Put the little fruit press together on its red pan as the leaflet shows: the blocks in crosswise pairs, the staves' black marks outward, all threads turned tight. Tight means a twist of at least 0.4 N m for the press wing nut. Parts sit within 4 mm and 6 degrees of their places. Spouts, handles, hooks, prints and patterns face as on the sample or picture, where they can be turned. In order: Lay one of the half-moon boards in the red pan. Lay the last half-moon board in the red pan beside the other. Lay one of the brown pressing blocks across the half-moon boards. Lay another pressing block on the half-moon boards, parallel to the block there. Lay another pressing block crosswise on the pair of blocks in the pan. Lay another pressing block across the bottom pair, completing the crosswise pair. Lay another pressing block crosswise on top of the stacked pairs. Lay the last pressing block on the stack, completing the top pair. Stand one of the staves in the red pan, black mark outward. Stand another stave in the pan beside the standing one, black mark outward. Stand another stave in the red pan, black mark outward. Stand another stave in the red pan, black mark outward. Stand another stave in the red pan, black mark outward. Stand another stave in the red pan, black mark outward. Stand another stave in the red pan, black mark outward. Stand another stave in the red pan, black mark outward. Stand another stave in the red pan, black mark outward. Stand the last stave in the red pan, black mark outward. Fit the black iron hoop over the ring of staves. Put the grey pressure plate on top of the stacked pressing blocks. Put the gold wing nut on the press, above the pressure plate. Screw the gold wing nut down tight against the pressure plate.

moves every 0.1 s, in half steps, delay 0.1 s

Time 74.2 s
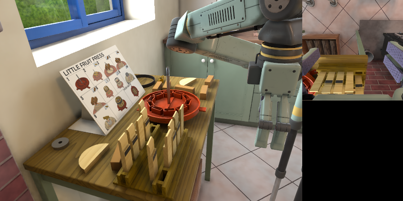C527 R554566343500600500464500407120e523533424

hold
R500494500
R500482500e500482500
R500470500e500468500
R500466500e498464500
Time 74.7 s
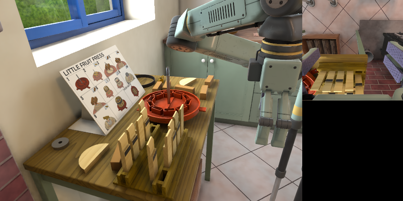C527 R554563343500600500464500407120e523529424

R500480500e500478500
hold
hold
hold
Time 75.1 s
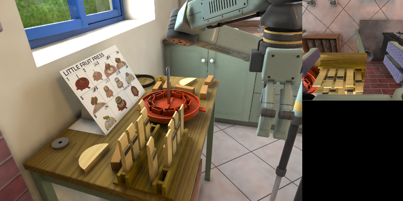C527 R554560343500600500464500407120e523526424

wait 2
B503505500
B507514500
B513524500
B516531500
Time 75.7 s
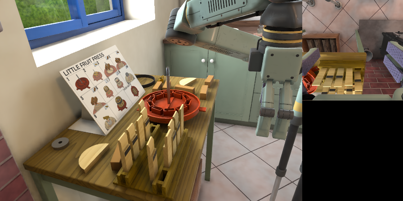C527 R551560341500600500464500407120e519526420

B519536501
B519536501
B517532500
B513525500
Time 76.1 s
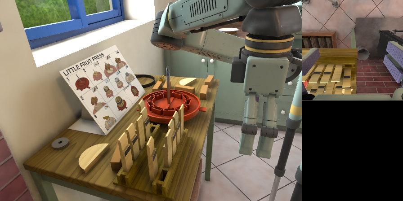C527 R539560330500600500464500407120e506526409

B508515500
hold
hold
hold
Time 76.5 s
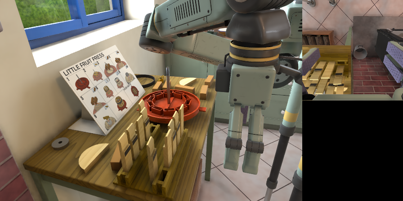C527 R534560326500600500464500407120e503526406

hold
hold
hold
R487492507500506500460
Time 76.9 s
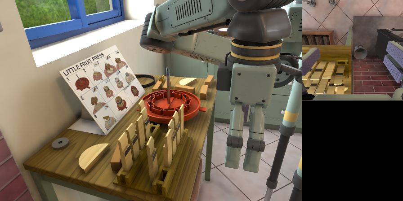C527 R534560326500600500464500407120e503526406

R471486516502514500460
R447488528504526499460
R433496536504534499460
R422502543504540499461
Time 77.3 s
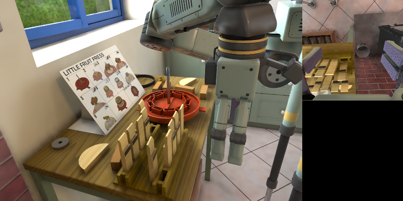C527 R527558330500600502452502412105e504526413

R420502543504540499500
R420502543504538499500e516474556
R420502543504538501500e519468551
R421502545505540503500e515480542
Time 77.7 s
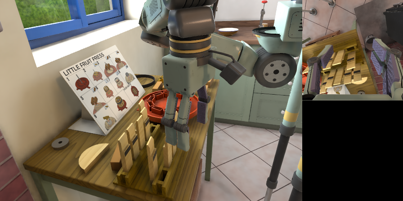C527 R510559339502600504430505429070e506522424

R420504543504540501500e508496531
R422508543506538500500
R424510542506538500500
R425514540505538503500
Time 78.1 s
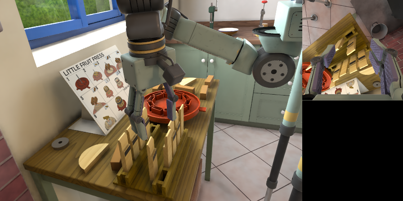C527 R494560348504600507413507452070e507522430

R425516540505540503500
R427520539507540502500
R429522539507538502500
R429528539505538505500
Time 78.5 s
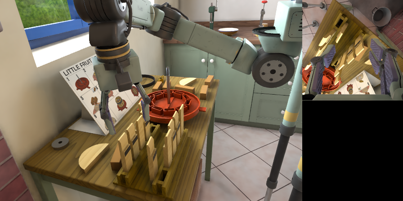C527 R479563356505599510403507479070e507523432

R431532538505538505500
R435534535507538504500
R439536534507538504500
R437542535505538505500
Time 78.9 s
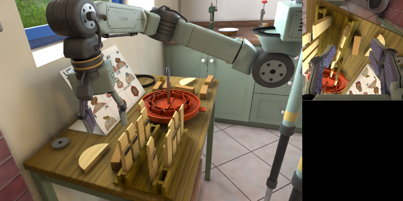C527 R464570364506599513400506507070e506525432

R439548536505538505500
R440552534507538504500
R442556533508538506500
R444560531508538506500
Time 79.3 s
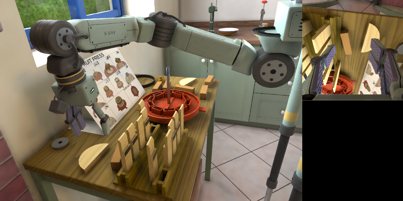C527 R452580371508598516406502534070e504530431

R446566532508538506500
R453566526505536505500
R462562522505530505500
R476550512503520505500
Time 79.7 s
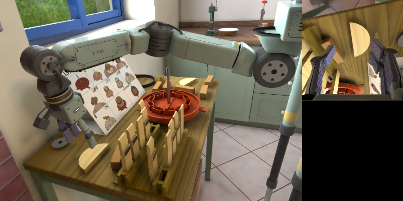C527 R441593377509598518418497558070e502537428

R487538507503520505500
R495520503505550511500
R498506500508586516500
R500500500509608520500
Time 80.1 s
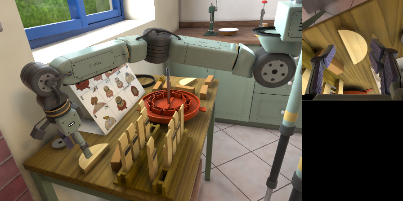C527 R439600379509598519438490578070e501539427

R500498500510612522500
R500500500510612522500
R500500500510610522500
R500500500510612522500
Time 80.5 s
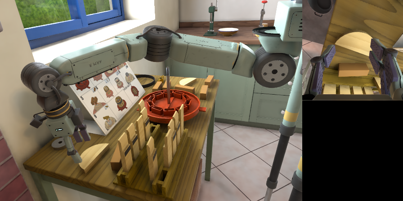C527 R439600379509598519515480597070e502537427

R500500500509612520500
R502500500509612520500
R500498498509612520500
R500498500510612522500
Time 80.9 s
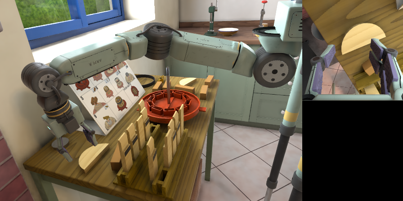C527 R439600379509598519582482554070e502535426

R500500500510612522500
R500500500511612520500
R500500498509602518500
R500500498505570513500
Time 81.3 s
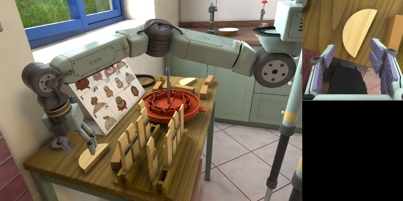C527 R439600379509598519597495478070e502532425

R500500502
hold
hold
R500514502
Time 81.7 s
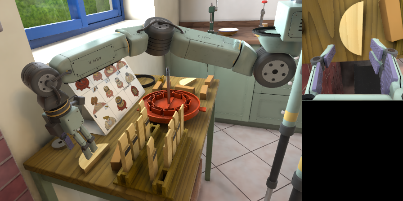C527 R439600379509598519591500458070e503532425

R499530504
R497542505
R499542502
R499536502
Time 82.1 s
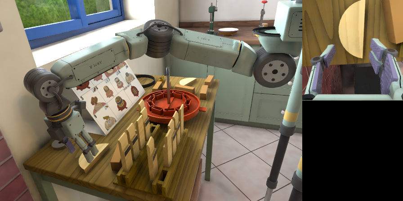C527 R439606380509598519591500459070e502535426

R500528502500500500460
R500516500500502500460
R500508498500500500460
R500502500500500500460
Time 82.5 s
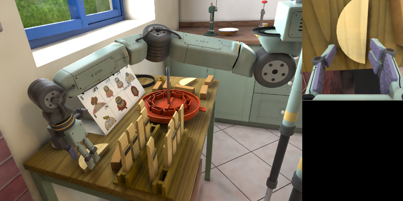C527 R439611380509598519591500458060e501537426

R500502500500500500460
R500500500500500500490
R500500500500500500490
R500500500500500500490
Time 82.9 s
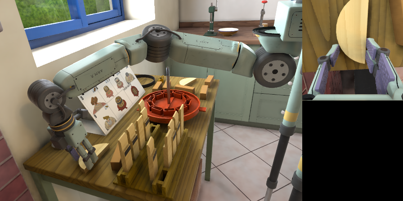C527 R439611380509598519591500458053e501537426

hold
hold
R504482507
R513462517
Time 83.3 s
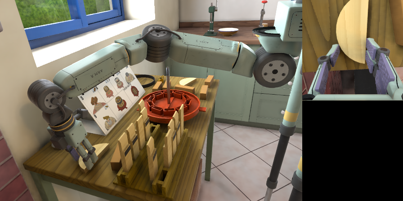C527 R439611380509598519591500458052e502537426

R528444544499498502500
R544442567496498501500
R553444586496498501500
R557448587496498499500
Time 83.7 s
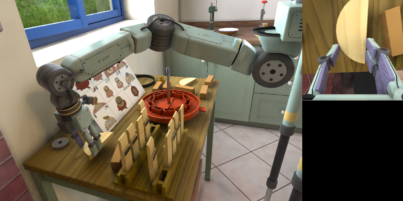C527 R445600390507598517591500459052e509527442

R560450590e562472598
R560452588496498499500e562490598
R562458587e569494594
R564460589496498501500e571504591
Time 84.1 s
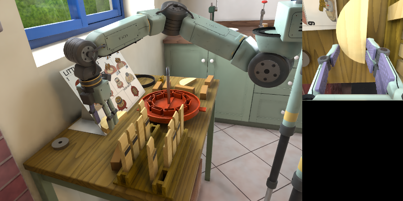C527 R457590408506599514592500461052e523522462

R568466588e578506587
R570472587496498501500
R574482586496498499500
R579490583496498499500
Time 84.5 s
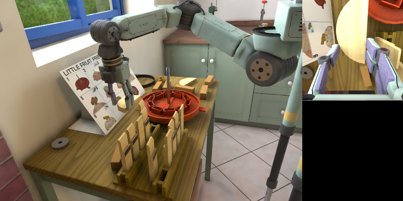C527 R472584426504599511593501462052e541522479

R582504578496498499500
R585516573496498501500
R580526562e597524548
R570530548498498500500
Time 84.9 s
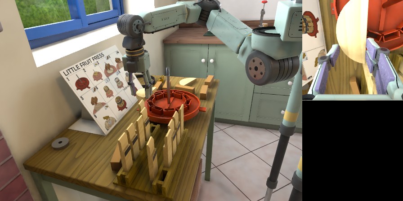C527 R488585442503600508593501464052e563524490

R552528534
R533520523
R515510509500500498500
R504504501
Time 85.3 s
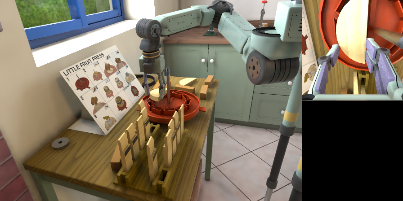C527 R498591448502600508593501464052e572527494

hold
hold
R508508498
R514518497501500498500
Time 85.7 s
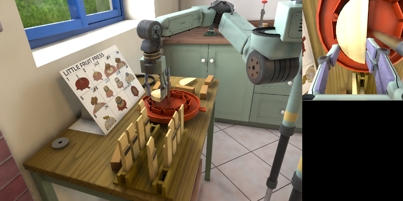C527 R498591448503600507593500464052e572527494

R512526497
R504526499
R500522500
R500516500500500500510
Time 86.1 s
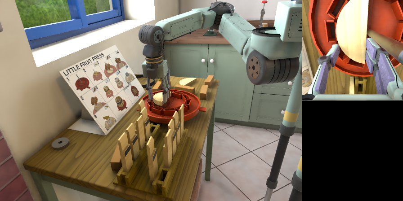C527 R500596448504600508593499464052e572529495

hold
R500502500
hold
hold
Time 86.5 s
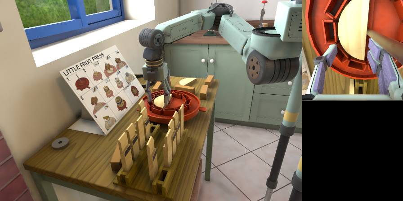C527 R500598447504600508593499464063e571529495

hold
R498478500
R493452504500502500508
R475428517502506500500
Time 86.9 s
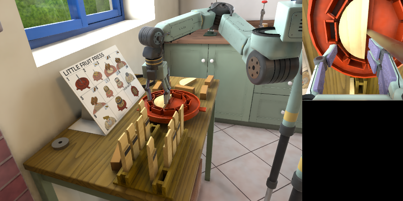C527 R500593448504600508593499464064e572527494

R462422537503510497500
R476438566503514497500
R503464592503516497500e536496505
R531492606503516497500
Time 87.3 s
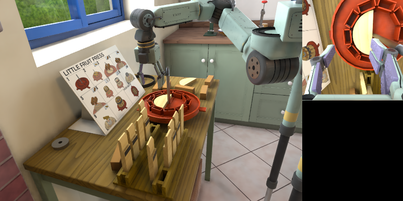C527 R495581460506599510590498456071e574522493

R548510606505516497500
R557522601506514499500
R560526596504514499500
R562530596504512499500
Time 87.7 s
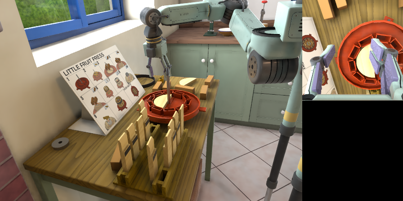C527 R506584481509599511584499446071e589525495

R563530593505512497500e571522505
R564530591505512497500
R564532591503512497500
R563532591504512499500
